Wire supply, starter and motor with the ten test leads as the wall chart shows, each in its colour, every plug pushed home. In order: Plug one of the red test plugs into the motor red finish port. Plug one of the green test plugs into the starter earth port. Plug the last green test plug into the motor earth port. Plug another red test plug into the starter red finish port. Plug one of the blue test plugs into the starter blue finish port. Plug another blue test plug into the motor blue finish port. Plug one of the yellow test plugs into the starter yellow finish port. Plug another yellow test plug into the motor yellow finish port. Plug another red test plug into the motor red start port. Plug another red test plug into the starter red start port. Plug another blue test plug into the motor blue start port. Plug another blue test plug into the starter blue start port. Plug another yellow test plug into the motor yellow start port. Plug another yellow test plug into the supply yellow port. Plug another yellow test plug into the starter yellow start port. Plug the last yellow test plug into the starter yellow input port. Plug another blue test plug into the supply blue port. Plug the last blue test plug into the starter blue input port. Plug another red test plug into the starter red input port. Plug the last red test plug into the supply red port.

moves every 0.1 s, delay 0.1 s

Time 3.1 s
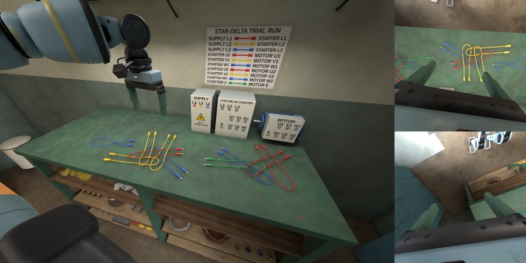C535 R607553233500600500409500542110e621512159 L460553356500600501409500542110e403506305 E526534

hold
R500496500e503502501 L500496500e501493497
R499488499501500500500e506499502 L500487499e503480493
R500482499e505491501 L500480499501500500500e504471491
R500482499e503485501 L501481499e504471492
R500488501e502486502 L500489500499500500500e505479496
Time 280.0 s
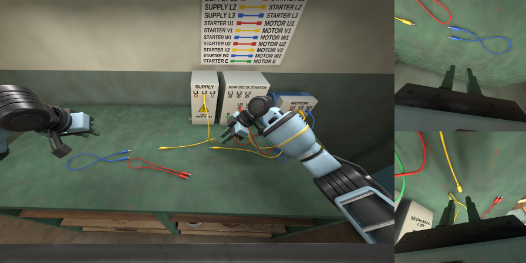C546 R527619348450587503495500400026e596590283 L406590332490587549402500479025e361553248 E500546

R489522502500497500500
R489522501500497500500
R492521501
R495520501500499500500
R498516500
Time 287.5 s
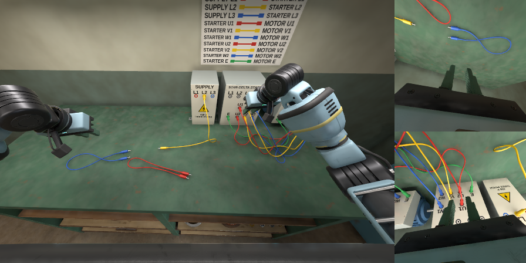C546 R554592366491586549402500481026e602582285 L406590332490587549402500479025e361553248 E500546

R458516483500476500500
R457517482500475501500
R458516482500475501500
R458516482500475500500
R457517481500474500500
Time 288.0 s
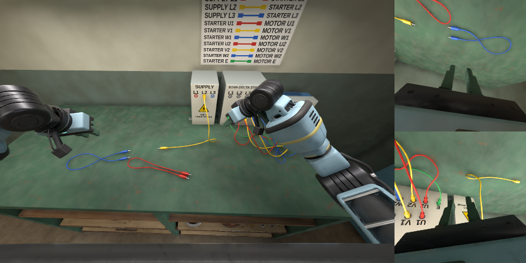C546 R529601355468587538424501435026e596588285 L406590332490587549402500479025e361553248 E500546

R458517482499475501500
R458517481499475501500
R458516481500475501500
R461515483500477500500
R465513485500479500500
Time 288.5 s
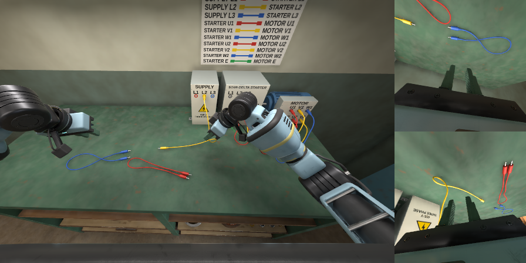C546 R506610344454587519462500407026e585591287 L406590332490587549402500479025e361553248 E500546

R475509489500485501500
R485506493500491501500
R493503496500496500500
hold
hold
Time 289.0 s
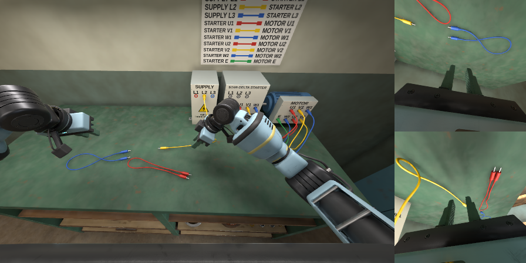C546 R496614340451587509482500402026e580592288 L406590332490587549402500479025e361553248 E500546

hold
B500500505
B501500519
B501499537
B501499552
B502499559
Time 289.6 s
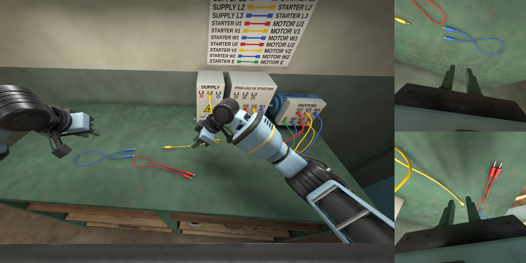C546 R496614340451587509481500402026e578592289 L406590332490587549402500479025e360553245 E500546

B502500558
B501500550
B501500535
B501499516
hold
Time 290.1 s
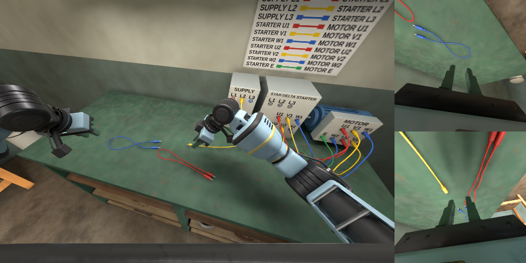C546 R496614340451587509481500402026e581592288 L406590332490587549402501480025e361553248 E500546

hold
hold
hold
hold
hold
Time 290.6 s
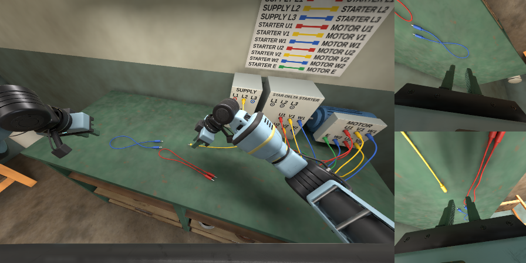C546 R496614340451587509481500402026e580592288 L406590332490587549402500479025e361553248 E500546

R501504510
R501509521
R500517528
R500523528
R501521519
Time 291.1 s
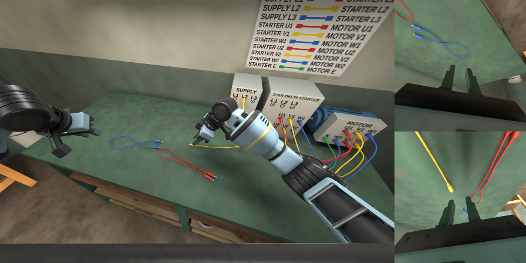C546 R496618347451587509482500402026e577590289 L406590332490587549402500479025e361553248 E500546

R501514508
R500507501
hold
hold
hold
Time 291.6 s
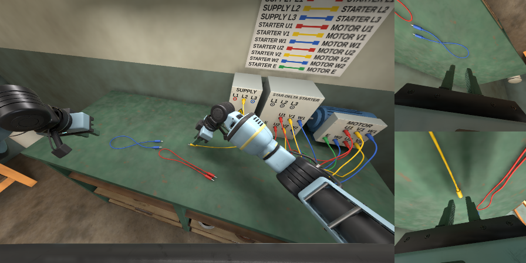C546 R496625352451587509482500402026e574591290 L406590332490587549402500479025e361553248 E500546

hold
R499505501500499501500
R497511501500498501500
R495515501500498500500
R495516501500498500500
R497513501500498500500
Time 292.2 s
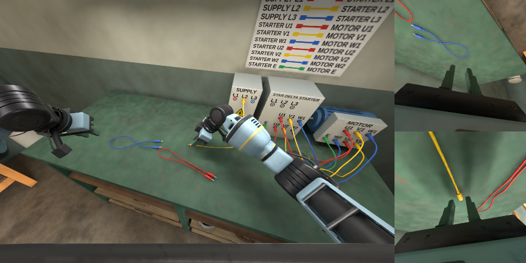C546 R495629353450586508484500401026e573592289 L406590332490587549402500479025e361553248 E500546

R498509501500498500493
hold
R499501500
hold
R500500500500500500481
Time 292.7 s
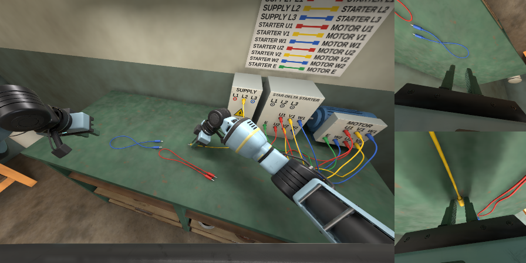C546 R494632353450586507486500401019e571592289 L406590332490587549402500479025e361553248 E500546

hold
hold
hold
R500499500
R500493500
R500483500
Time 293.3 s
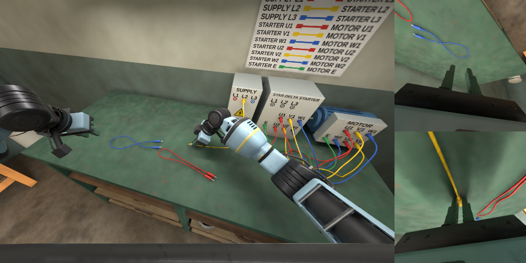C546 R494632353450586507486500401010e571592289 L406590332490587549402500479025e361553248 E500546

R500470500
R500460500
R499454500
R499454500
R500454500
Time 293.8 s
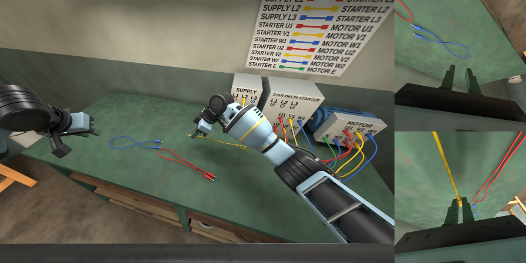C546 R494611353450586507486500401010e572584293 L406590332490587549402500479025e361553248 E500546

R500454500
R499453500
R501451500500501500500
R509453500500504500500e506476508
R519459500500510500500e515481505
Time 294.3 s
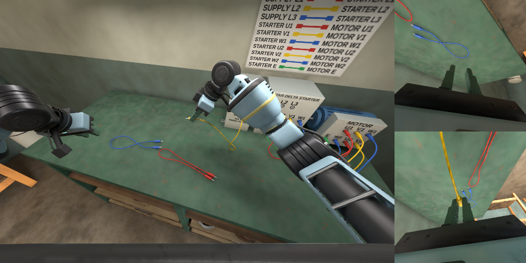C546 R495585353451587509483500401010e572572298 L406590332490587549402500479025e361553248 E500546

R533474500500517500500
R543490499500522500500
R549500499499525500500
R550502500499526499500
R550503499500526499500
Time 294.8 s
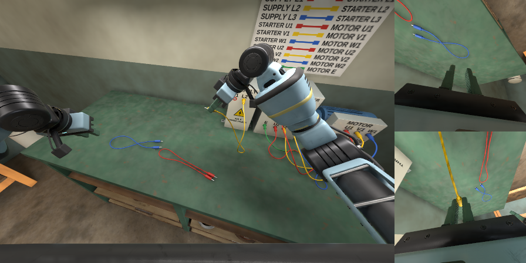C546 R515578353456586526449500414010e586573296 L406590332490587549402500479025e360553248 E500546

R549503499500525499500
R550502499499526499500
R551502499499527500500
R551503498500526500500
R552502499500526499500
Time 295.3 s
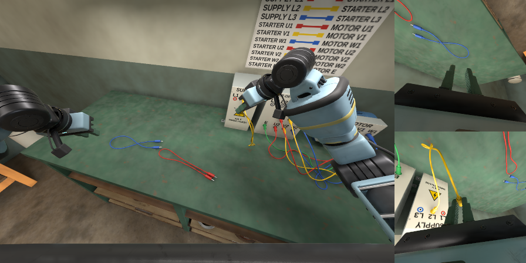C546 R546580352476586544412499453010e606578285 L406590332490587549402500479025e361553248 E500546

R551501499500526499500
R550502498500526499500
R549502498500526499500e525490484
R548502499500525500500e524487485
R548503502500524500500e517493487
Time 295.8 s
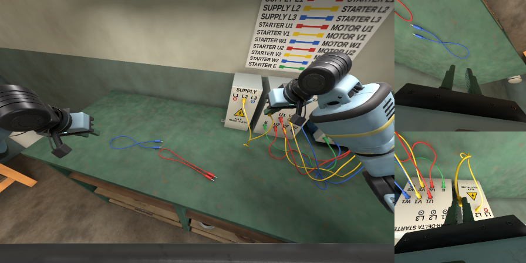C546 R571581352498586550400500495010e616576278 L406590332490587549402500479025e361553248 E500546

R545507506499522500500e511498491
R536509514500516500500
R525511520500510499500
R513510519500505499500
R505507513
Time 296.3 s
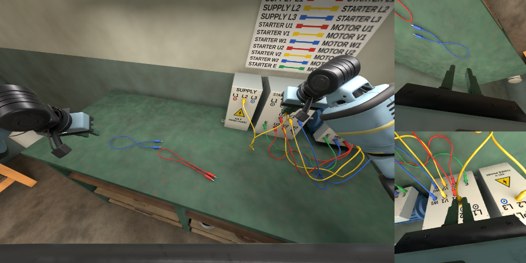C546 R590585359513587548403500526010e621574274 L406590332490587549402500479025e360553248 E500546

R501503506
hold
hold
hold
hold
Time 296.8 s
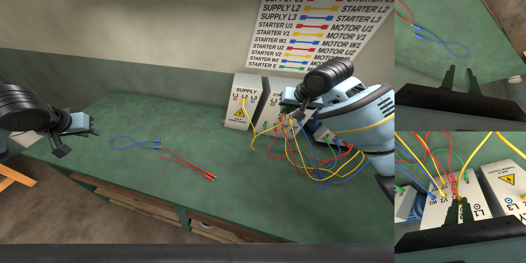C546 R590586361513587548403500526010e620574276 L406590332490587549402500479025e361553248 E500546

hold
hold
hold
R501500504
R503500508
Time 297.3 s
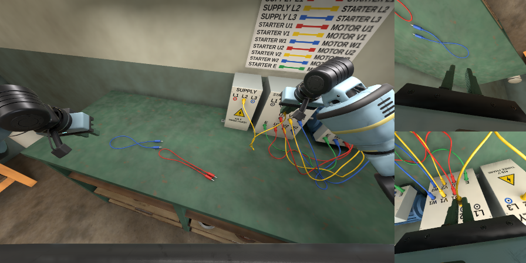C546 R590586362513587548403500526010e619574276 L406590332490587549402500479025e361553248 E500546

R503500509
R502500508
R501500507
R501500507
R502500508
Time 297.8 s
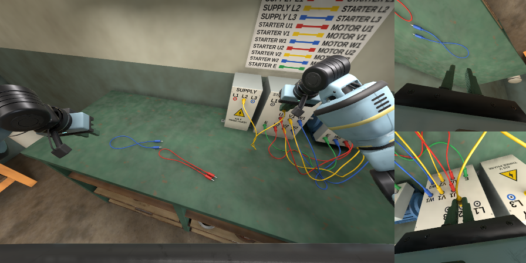C546 R592586366513587548403501526010e618574278 L406590332490587549402500479025e361553248 E500546

R503500510
R503499512501500501500
R503500512
R503500510
R502500506
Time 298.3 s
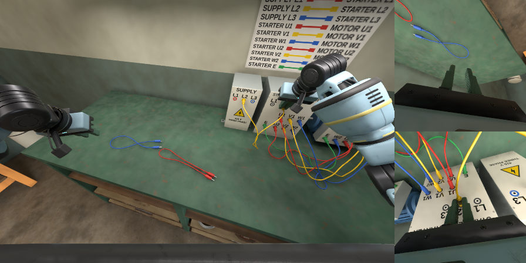C546 R593587370513588547403500526010e616573281 L406590332490587549402500479025e361553249 E500546

R501499502
R500499499
R499499498
hold
hold
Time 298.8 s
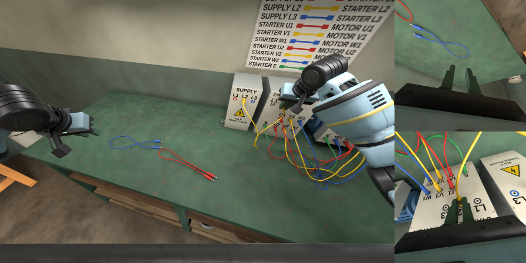C546 R592587369513587548403500526010e616573279 L406590332490587549402500479025e360553248 E500546

R500499502 L504503502500505500500
R501499506 L510507504500512500500
L518512508500521501500
R502499505501500499514 L525516512500528500500
R501499503 L528519513500532500500
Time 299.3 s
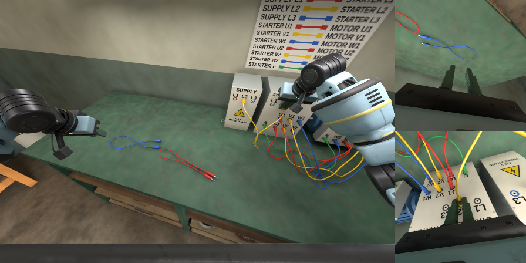C546 R593587370513587547403500526010e616573281 L412594334501587550400500503025e361555249 E500546

R500500499501500500512 L528519512500532500500
R498496492 L528518511500532500500
R497488486 L528517511500533500500
R497484475 L527517511501532499500e511508519
R499485464500499500500 L527518511501532499500
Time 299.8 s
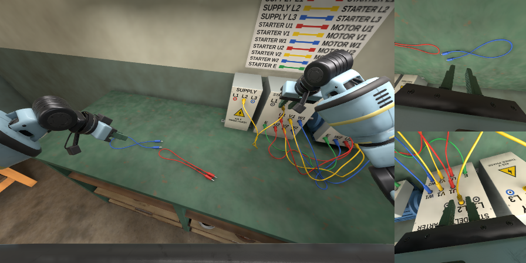C546 R592583365513587548403500526026e617573279 L427604341529587540419500559025e365560256 E500546

R505498455500498500500 L527517511501532500500
R510512450500497500500e532506459 L527518510500533500500
R512521451499497500500e533503453 L527518510500532500500
R511521455499498500500 L526519510501531500500
R508516467499498500500 L521523508501526500500
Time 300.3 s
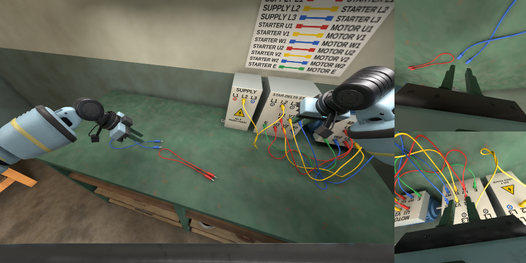C546 R596586341511586549402500522026e631575262 L441614347547587516467500594025e375566270 E500546

R505511478 L517525506500521500500
R502505490 L510520504500513500500
L504514502
L500507501501501500500
hold
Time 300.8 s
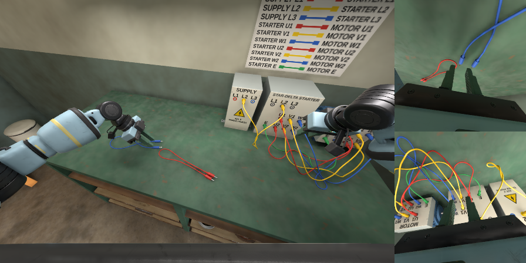C546 R598590333510587549402500521026e637573251 L447624349550586503493500600025e386572278 E500546

hold
hold
hold
L501506500
L503512501500501500500
L505518501
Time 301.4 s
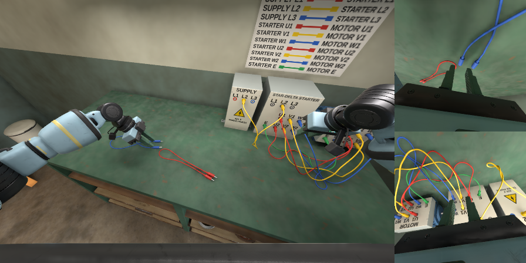C546 R598590333510587549402500521026e637573251 L448627349550586503494500600025e387574279 E500546

L506519501500501500500
L505516501500501500500
L502509501500501500494
L501504500
hold
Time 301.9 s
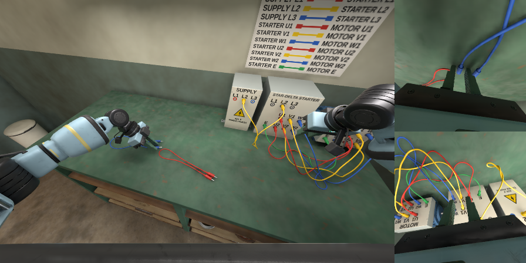C546 R598590333510587549402500521026e637573251 L450633350550586502496500600019e389577279 E500546

L500501500
L500500500500500500481
L500500500
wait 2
L500499500
L500492500
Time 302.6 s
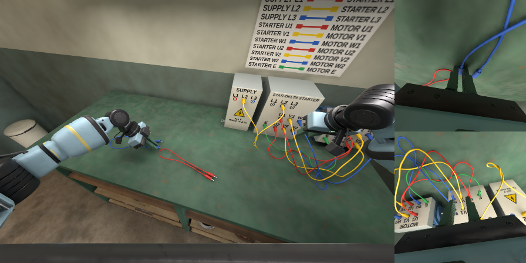C546 R598590333510587549402500521026e637573251 L450634350550586502496500600010e389577280 E500546

L501483501500498500500
L504471504500493500500e494485502
L509463507500487500500
L513462511500480500500
L517467514499475500500
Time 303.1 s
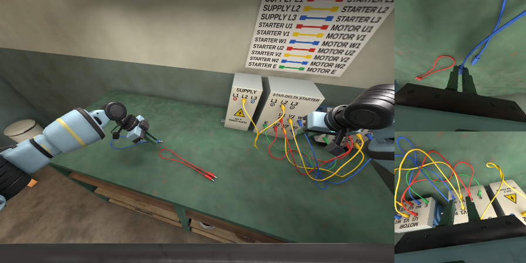C546 R598590333510587549402500521026e637573251 L453620352549587510481500598010e387570280 E500546

L519469516500471500500
L520471516500470500500
L519472517500469500500
L519472517499469500500
L519472516499469500500e520483518
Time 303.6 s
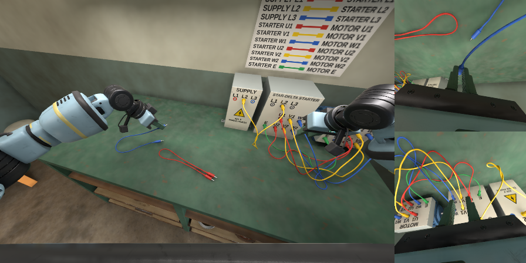C546 R598590333510587549402500521026e637573251 L462605360539587532437500578010e390565285 E500546

L520471516500469500500
L520471516500469500500
L519472516499469500500
L518474515499470500500
L516477513500473500500
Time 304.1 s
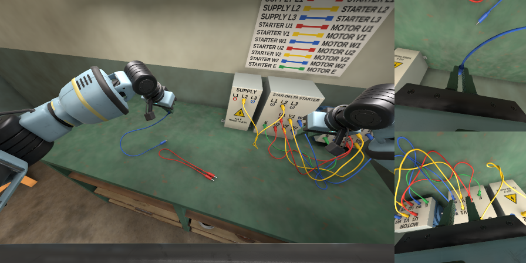C546 R598590333510587549402500521026e637573251 L472590369516587547405500531010e405556295 E500546

L511483509500481500500
L507490505500488500500
L503496502
hold
hold
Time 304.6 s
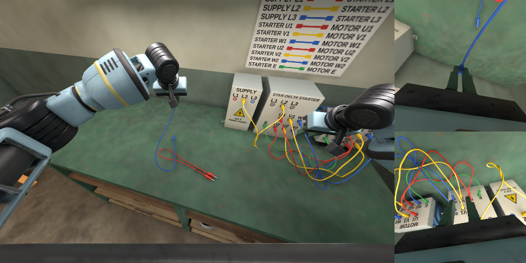C546 R598590333510587549402500521026e637573251 L478581373500587550400500500010e418551300 E500546

L500499500500500500500
hold
L500500500 B499497496
B498491488
B497484478
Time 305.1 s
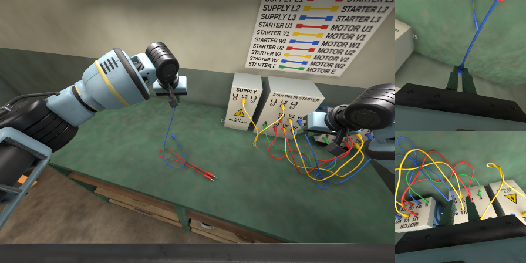C546 R598590333510587549402500521026e639573249 L478581373500587550400500500010e420551300 E500546

B496477470
B494471463
B493468459
B493468457
B493469458
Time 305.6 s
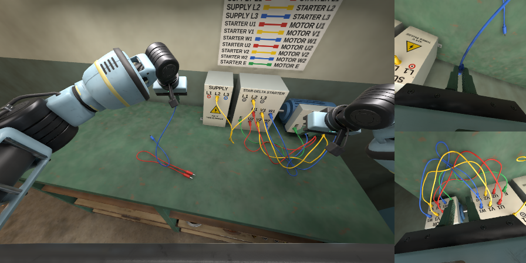C546 R598590333510587549402500521026e640573248 L478581373500587550400500500010e421551301 E500546

B494471461
B495475467
B496481475
B497488483
hold
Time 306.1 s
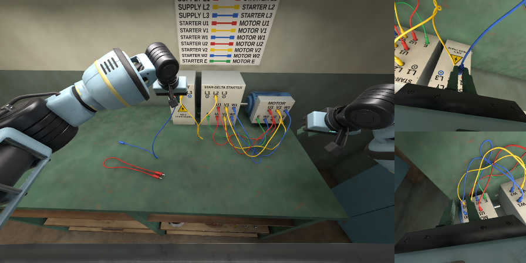C546 R598590333510587549402499521026e637573250 L477581373500587550400500500010e418551300 E500546

hold
hold
hold
hold
hold
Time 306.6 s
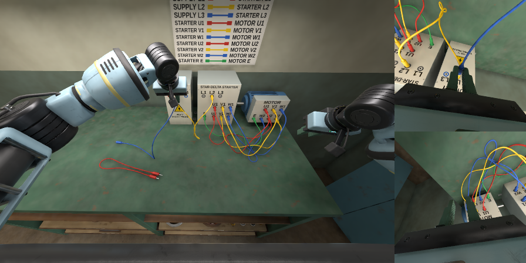C546 R598590333510587549402500521026e637573251 L478581373500587550400500500010e418551300 E500546

hold
hold
L510501499
L519503501
L520509510500499500500
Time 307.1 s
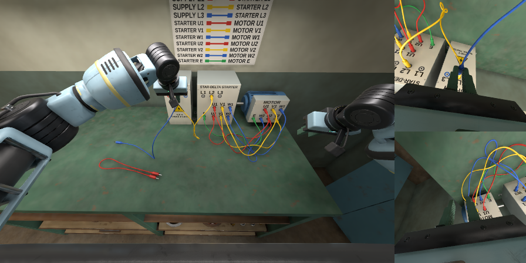C546 R598590333510587549402500521026e637573251 L481582373500587550400500500010e421551301 E500546

L516513519
L509511519
L502507513
L499503506
hold
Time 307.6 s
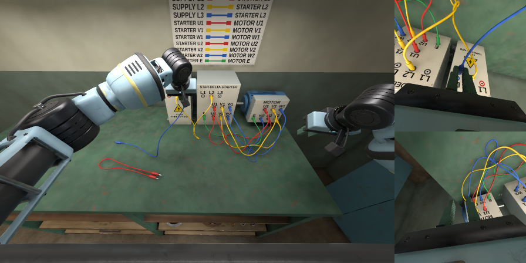C546 R598590333510587549402500521026e637573251 L486586380500587550400500499010e429552302 E500546

hold
hold
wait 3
L501500505
L502500509
L502500509
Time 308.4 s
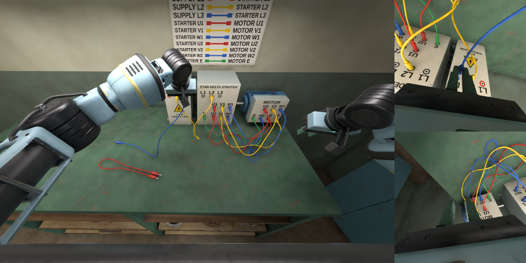C546 R598590333510587549402500521026e637573251 L486586382500587550400500499010e432552302 E500546

L500500508
L500500508
L500500508
L500500509
L501500511
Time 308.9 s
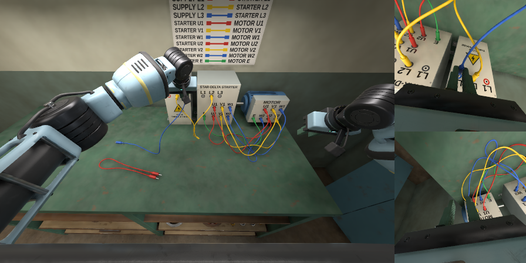C546 R598590333510587549402500521026e637573251 L486586386500587550400500499010e435551302 E500546

L501501512
L501501512
hold
hold
L500501503
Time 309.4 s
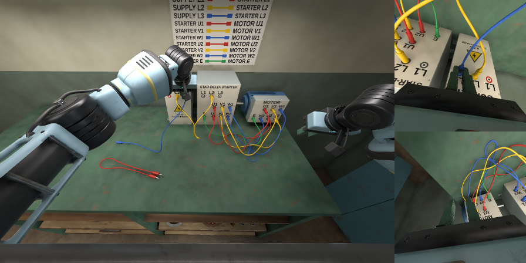C546 R598590333510587549402500521026e637573251 L486586390499587549400500499010e440550303 E500546

L501500499
L501500498
hold
L501500499
hold
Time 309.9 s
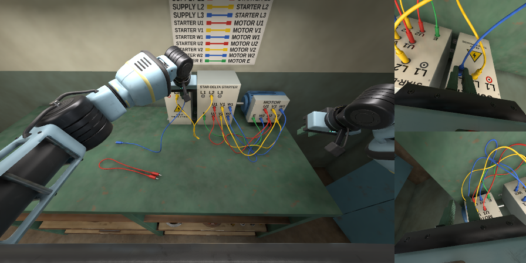C546 R598590333510587549402500521026e637573251 L486586389499586551400500499010e438551302 E500546

L501500499499500500515
L501500499499500500514
L501499499500501500515
L499494495500500500500
L499489488
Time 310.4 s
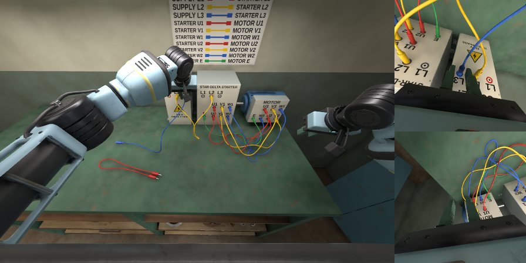C546 R598590333510587549402500521026e637573251 L486586389500587550400500500026e438551303 E500546

L499480477e479491499
L497474469500499500500
L487477466500494500500
L476488467500488500500
L464505477499482500500
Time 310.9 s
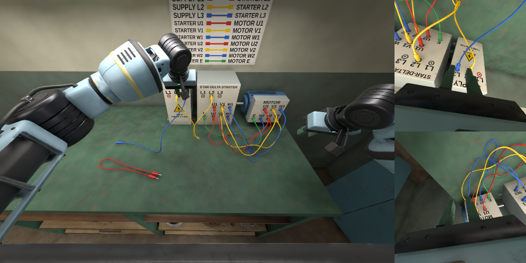C546 R598590333510587549402500521026e637573251 L484576376498586550400500496026e427547302 E500546

L457519487499478500500
L454526492499476500500e476511493
L452528492499475501500
L452527492499475501500
L452528491499475500500
